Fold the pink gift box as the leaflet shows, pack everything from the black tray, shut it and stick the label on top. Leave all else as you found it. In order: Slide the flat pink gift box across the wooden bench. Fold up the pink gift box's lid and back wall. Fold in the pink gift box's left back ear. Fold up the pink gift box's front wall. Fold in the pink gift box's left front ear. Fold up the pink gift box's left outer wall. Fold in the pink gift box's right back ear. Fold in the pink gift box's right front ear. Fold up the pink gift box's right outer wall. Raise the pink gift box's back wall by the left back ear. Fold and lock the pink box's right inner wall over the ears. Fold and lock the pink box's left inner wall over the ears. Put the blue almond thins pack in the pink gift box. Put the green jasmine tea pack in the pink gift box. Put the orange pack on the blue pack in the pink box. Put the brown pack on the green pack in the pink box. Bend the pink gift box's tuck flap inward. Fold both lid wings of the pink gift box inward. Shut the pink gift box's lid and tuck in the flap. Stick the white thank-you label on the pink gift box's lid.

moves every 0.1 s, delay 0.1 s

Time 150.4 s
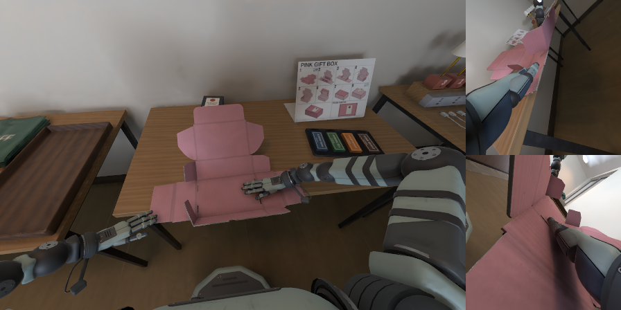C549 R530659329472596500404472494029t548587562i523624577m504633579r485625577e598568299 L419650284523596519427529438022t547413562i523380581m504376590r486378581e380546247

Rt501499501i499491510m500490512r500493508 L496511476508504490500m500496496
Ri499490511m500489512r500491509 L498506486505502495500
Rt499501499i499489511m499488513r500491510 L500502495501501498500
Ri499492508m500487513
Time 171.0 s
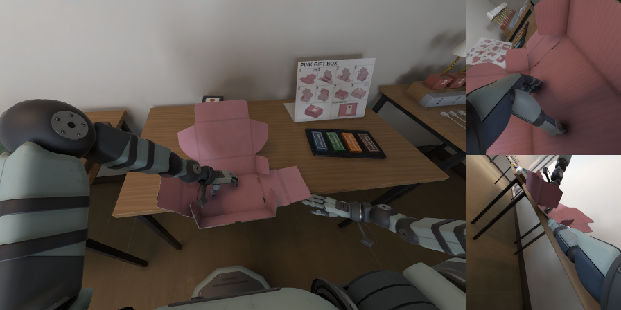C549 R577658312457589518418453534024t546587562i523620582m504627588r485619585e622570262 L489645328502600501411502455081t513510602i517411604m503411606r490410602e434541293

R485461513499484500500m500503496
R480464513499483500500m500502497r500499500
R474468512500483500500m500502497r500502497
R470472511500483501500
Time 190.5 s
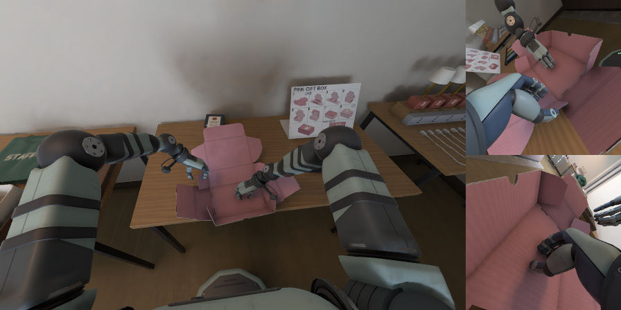C549 R513678336500600500400500491024t513521604i518558606m503558605r490558602e557569315 L460650345495598482401492485036t512485604i517436606m503436606r490436602e426559298

R502507498t499500500i500499499 L491505507501494485500
L491504508502494484500
L491505507502494483500
L492506507502494483500
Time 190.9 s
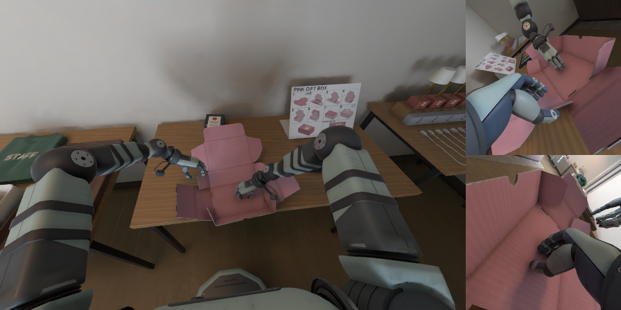C549 R513678336500600500400500491024t513521604i518557605m503558605r490558602e558569315 L457652348518597485403514478041t512487604i517433606m503434606r490433602e416568296

Ri500501501 L496512506502494485500
L502518503502495489500t500498500i500502500m500502500r500502500
L507522500501497494500t501497500r500504500
L510522498t501487498i500507499m500504499
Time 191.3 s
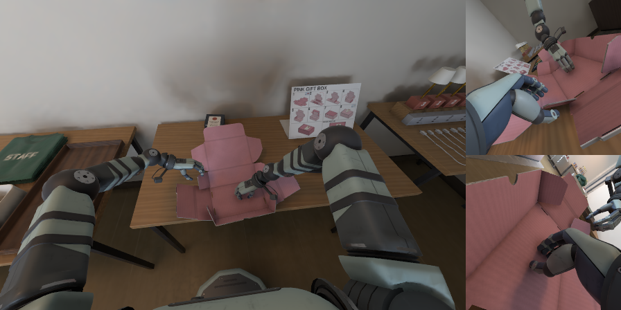C549 R513678336500600500400500491024t513521604i518557605m503558605r490558602e558569315 L457658351537592489410533471040t512487604i517434606m503435606r490434602e410583293

L511519497t500499500i500502500m500501500r500502500
L508516498t500491499i500506499m500504499
Rt499500501 L505509498t500504501i500499500m500501500
Ri500501500
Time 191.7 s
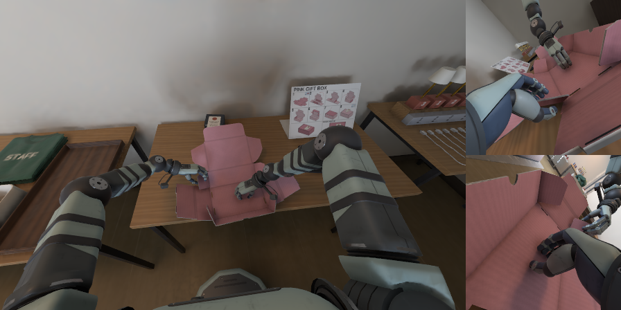C549 R513678336500600500400500491024t513521604i518557605m503558605r490558602e557569315 L460665350538592489410533471027t513479604i517440605m503438605r490437602e413591293

hold
Rt498500501i500501500 Lm500499500
Lt500498500i500502500m500501500r500502500
L502499500t500498500i500501500m500500501r500504500
L504499501t500491498i500504499m500502499r500506500
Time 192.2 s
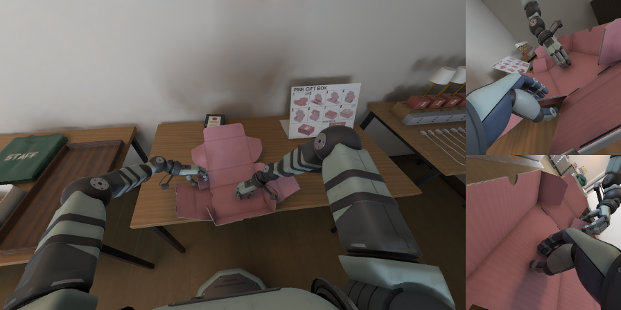C549 R513678336500600500400500491024t513522605i518558605m503558605r490558602e557569315 L461666350538592489410533471032t513482605i517439605m503438605r490438602e413591294

Lt500499500i500501500m500501500r500501500
Rt498499500 Lt500497500i500504500m500505500r500503500
Lt500498501r500505500
Li500504500m500505500
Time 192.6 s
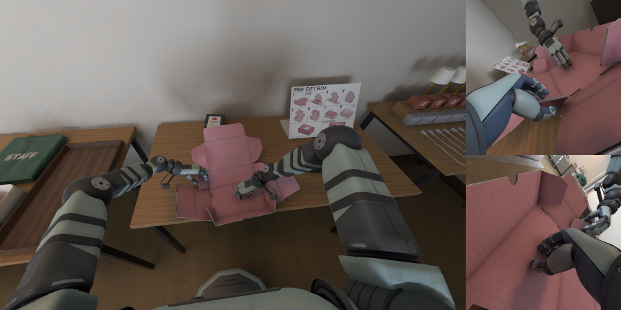C549 R513678336500600500400500491024t513522605i518558605m503558605r490558602e557569315 L462665350538592489410533471024t513478604i517442605m503441605r490442602e413591294

Rt498499500 Lt500496500i500504500m500505500r500505500
Lt500496500i500504500m500505500r500506500
Lt500495500i500504500m500505500r500506500
Lt500501500i500504500m500505500r500500499
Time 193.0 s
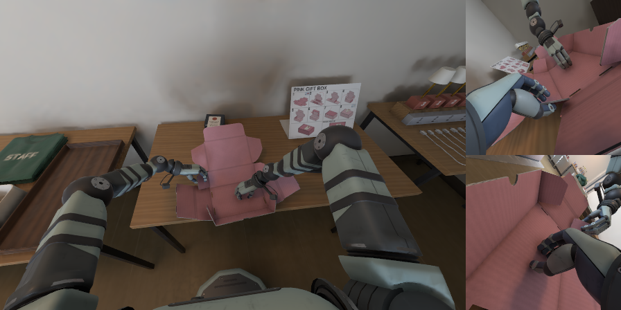C549 R513678336500600500400500491024t513521605i518558605m503558605r490558602e557569315 L462665350538592489410533471015t513475605i517447605m503447605r489448603e413591294

Ri500499500 Lt500501500i500504500m500505500
Rt498499500 Li500504500m500505500
Li500504500m500505500
Li500505500m500505500
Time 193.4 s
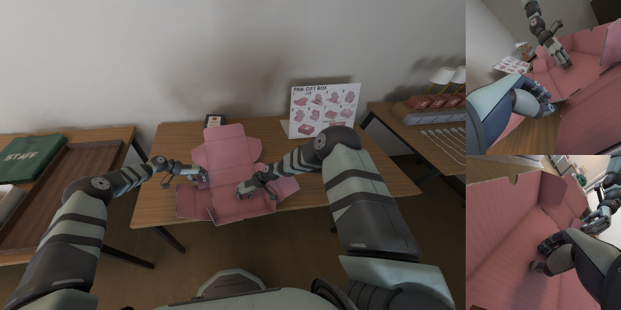C549 R513678336500600500400500491024t513521604i518558605m503558605r490558602e557569315 L462665350538592489410533471011t513476605i517451605m503453606r489447602e413591294

Li500505500m500501499
Li500505500m500500499
Lt501485496i500505498m500505498r500501500
Lt503473489i499511493m501509496r500503499
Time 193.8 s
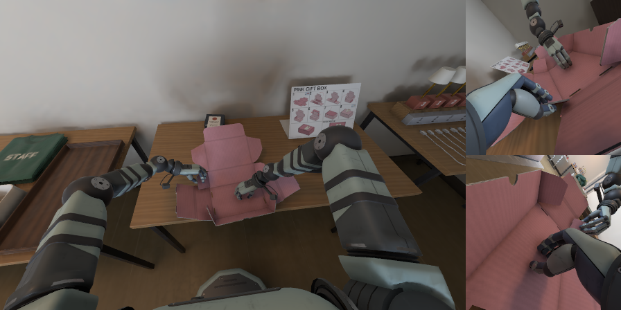C549 R513678336500600500400500491024t513521604i518557605m503558605r490558602e557569315 L462665350538592489410533471008t512476605i517457606m503454605r489447602e413591294

Lt505466483i499515491m501513494r500504499
R503505498t499497500i500502500m500502500r500502500 Lt505471485m501516491r501505498
R503496498t499492500i500507500m500506500r500506500 Lm500516491r501506498
R504484498t499487500i500511500m500509500r500509500
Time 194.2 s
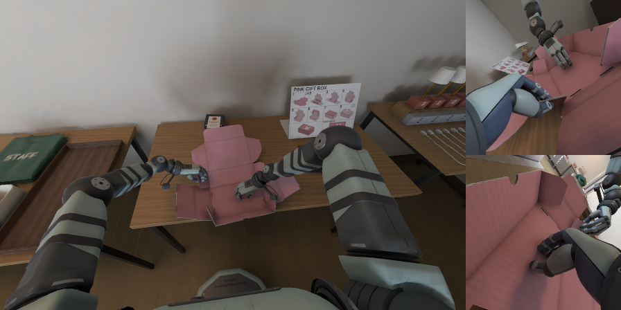C549 R513678336500600500400500491025t512521604i517558605m503559605r490559602e557569315 L462665350538592490410534472000t511469603i517460603m504454606r490448601e413591294

R503465499t500486500i500513500m500510500r500511500 Li499513492m501516491r500504499
R504453499t501492500i500507500m500507500 Li499514492m501514492r500501500
R507447499t501498500
R512448500500501502500 Lt502479490i499511494m501510494
